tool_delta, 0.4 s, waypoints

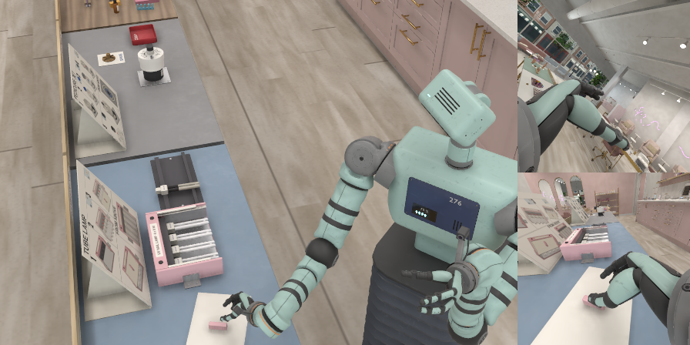R -119 1432 1158, -76 64 9, 12 0 99, 21, tips 12 16 104, 13 63 106, 6 37 62. L 273 947 813, -99 -12 -11, -14 24 96, 81, tips 13 10 103, 18 -89 104, 3 -89 105. Base. Camera 1514, -1 63 78, 100 2 0

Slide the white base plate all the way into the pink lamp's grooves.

R472502508500500500501t500500500i500501500m500500500 L500500500 B500500500
